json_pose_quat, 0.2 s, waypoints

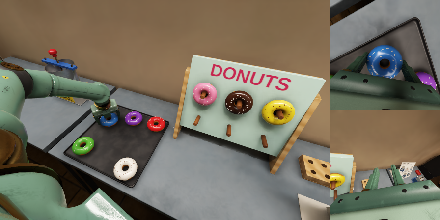R 569 -183 483, 83 -44 -35, -11 -73 68, 34. L 410 601 19, 10 18 -98, 88 -48 0, 90. Base. Head 35 44. Camera 122 47 614, 59 41 -69, 57 -82 0
{"right": {"position": [0.569, -0.183, 0.483], "rotation": [0.345, 0.811, 0.128, 0.455], "gripper": 0.034}, "left": {"position": [0.410, 0.601, 0.019], "rotation": [0.053, -0.855, -0.508, -0.091], "gripper": 0.090}, "base": [0.000, 0.000, 0.000], "head": [0.605, 0.763]}

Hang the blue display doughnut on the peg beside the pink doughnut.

{"left": {"position": [0.410, 0.601, 0.020], "rotation": [0.053, -0.855, -0.508, -0.092], "gripper": 0.083}, "head": [0.602, 0.763]}
